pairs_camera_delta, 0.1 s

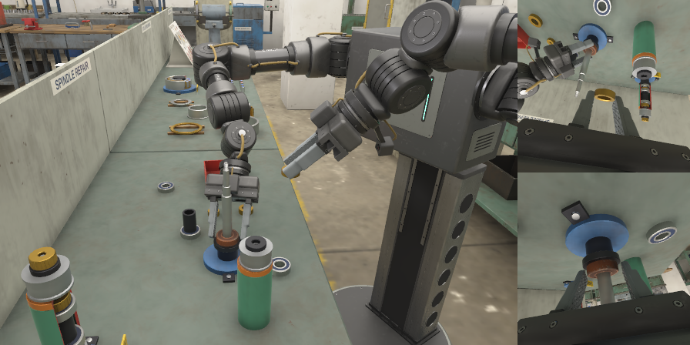R -64 126 800, -9 94 -32, 99 6 -8, 55. L 56 -12 648, -72 59 37, -10 44 -89, 30. Base. Camera 1353, 2 -90 -44

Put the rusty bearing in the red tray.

R: position x=+0 y=+0 z=+0 grip=-40 | L: position x=+0 y=+0 z=+0 grip=-30 | base forward=+0 left=+0 turn_left=+0.0
